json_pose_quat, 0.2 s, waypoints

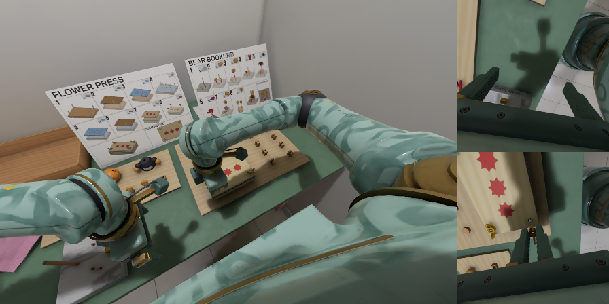R 340 -85 924, 1 0 -100, -100 -3 -1, 12. L 287 101 945, 0 -1 -100, -100 -10 0, 110. Base. Camera 138 -35 1352, 54 -28 -79, -46 -89 0
{"right": {"position": [0.340, -0.085, 0.924], "rotation": [0.002, -0.718, 0.696, -0.003], "gripper": 0.012}, "left": {"position": [0.287, 0.101, 0.945], "rotation": [0.004, 0.741, -0.671, 0.003], "gripper": 0.110}, "base": [0.000, 0.000, 0.000]}

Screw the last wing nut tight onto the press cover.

{"right": {"position": [0.341, -0.087, 0.915], "rotation": [-0.002, -0.721, 0.693, -0.005], "gripper": 0.000}}
